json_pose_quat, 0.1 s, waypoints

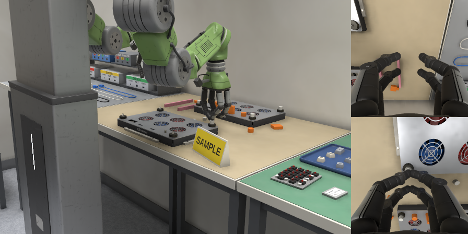R 399 -78 61, 5 0 -100, -2 100 0, 0, tips 19 -3 144, 18 7 146, -18 6 146, -18 -4 146. L 449 351 135, 0 0 -100, 0 100 0, 34, tips 18 25 147, 18 -25 146, -18 -25 147, -18 25 146. Base. Camera -497 -916 382, 63 73 -26, 76 -65 1
{"right": {"position": [0.399, -0.078, 0.061], "rotation": [0.025, -0.009, 1.000, 0.001], "gripper": 0.000, "thumb": [0.019, -0.003, 0.144], "index": [0.018, 0.007, 0.146], "middle": [-0.018, 0.006, 0.146], "ring": [-0.018, -0.004, 0.146]}, "left": {"position": [0.449, 0.351, 0.135], "rotation": [0.001, 0.002, 1.000, 0.001], "gripper": 0.034, "thumb": [0.018, 0.025, 0.147], "index": [0.018, -0.025, 0.146], "middle": [-0.018, -0.025, 0.147], "ring": [-0.018, 0.025, 0.146]}, "base": [0.000, 0.000, 0.000]}

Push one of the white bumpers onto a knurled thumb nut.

{"right": {"position": [0.398, -0.079, 0.060], "rotation": [0.027, -0.003, 1.000, 0.002], "thumb": [0.018, 0.011, 0.137], "index": [0.018, -0.018, 0.132], "middle": [-0.018, -0.019, 0.132], "ring": [-0.018, 0.020, 0.132]}, "left": {"position": [0.452, 0.351, 0.134], "rotation": [0.003, 0.005, 1.000, 0.003], "gripper": 0.035, "thumb": [0.019, 0.026, 0.146], "middle": [-0.018, -0.026, 0.147], "ring": [-0.018, 0.026, 0.146]}, "base": [0.001, 0.000, 0.000]}
